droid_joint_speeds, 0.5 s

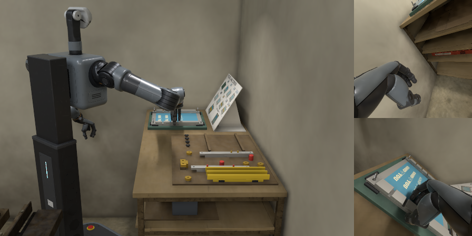R joints 25 69 -44 115 61 -44 6, 549 -221 926, 1 -1 -100, 75 66 0, 36, tips 17 21 124, 26 75 124, 6 73 124, -15 72 120. L joints 22 86 -101 126 -37 -50 124, 291 261 788, 1 0 -100, -100 0 -1, 30, tips 17 -24 124, 26 -70 125, 6 -70 125, -13 -41 66. Torso joints 730. Base. Camera -1003 -1460 1597, 75 59 -31, 62 -78 1

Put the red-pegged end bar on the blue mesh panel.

[-0.48, 0.18, 0.33, 0.44, -0.87, -0.37, 1.47, 0.64, 0.000, 0.000, 0.000, -0.001, -0.009, 0.001, 0.000, -0.003, 0.002, 0.000, 0.000, 0.000, 0.00, 0.00, 0.00, 0.00, 0.01, 0.00, 0.00, 0.69, 0.000, 0.000, 0.000, 0.000, 0.000, 0.000, 0.000, 0.000, 0.000, 0.000, 0.000, 0.000, 0.000, 0.000, 0.000, 0.000]
